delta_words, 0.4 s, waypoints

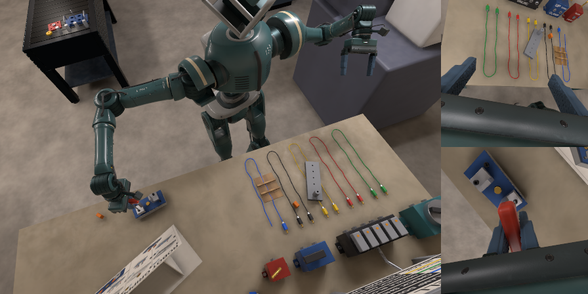R -411 880 264, 0 100 -1, 6 -1 -100, 16. L 488 705 719, -5 68 -73, -96 -23 -14, 110. Base. Camera 1025, -6 87 50, 100 7 0

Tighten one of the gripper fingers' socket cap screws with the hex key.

R left 2 down 5 near 2 tipaway 1 cw 53 close 16 L left 1 near 1 tipaway 0 B500500500
